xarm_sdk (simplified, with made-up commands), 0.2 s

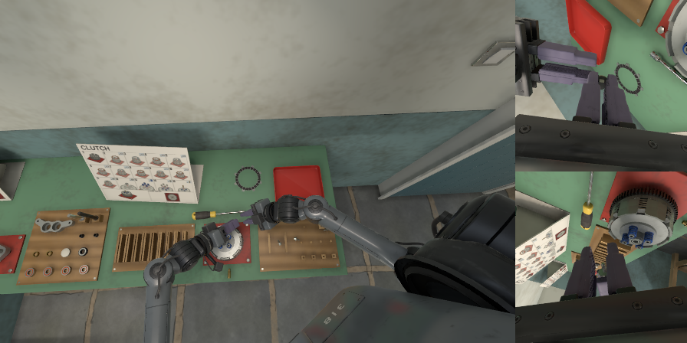R 348 -101 944, 45 50 -74, -89 25 -37, 18. L 357 -50 957, 2 -82 -58, 44 53 -72, 10. Base. Head -39 69. Camera 203 -36 1803, 28 -23 -93, -64 -77 0
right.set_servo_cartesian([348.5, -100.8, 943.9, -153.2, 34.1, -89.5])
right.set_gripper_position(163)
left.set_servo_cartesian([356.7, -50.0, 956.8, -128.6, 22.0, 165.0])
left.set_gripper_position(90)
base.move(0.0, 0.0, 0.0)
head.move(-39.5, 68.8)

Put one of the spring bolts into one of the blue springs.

right.set_servo_cartesian([327.6, -118.0, 957.3, -159.4, 34.9, -95.4])
left.set_servo_cartesian([350.0, -23.4, 971.7, -133.7, 20.6, 167.3])
left.set_gripper_position(5)
